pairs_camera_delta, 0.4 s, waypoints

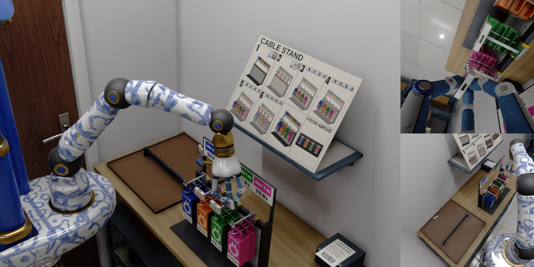R 90 201 1503, 12 94 33, 86 -26 43, 7, tips 0 -16 145, 7 6 143, -7 6 143. Base. Camera 1290, 0 -84 -54

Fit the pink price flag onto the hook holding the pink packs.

position x=+9 y=+15 z=-8 rotation rx=-1.5 ry=-3.9 rz=-3.1 grip=-7 thumb thumb_x=+0 thumb_y=+6 thumb_z=-3 index index_x=-3 index_y=-4 index_z=-2 middle middle_x=+3 middle_y=-4 middle_z=-2
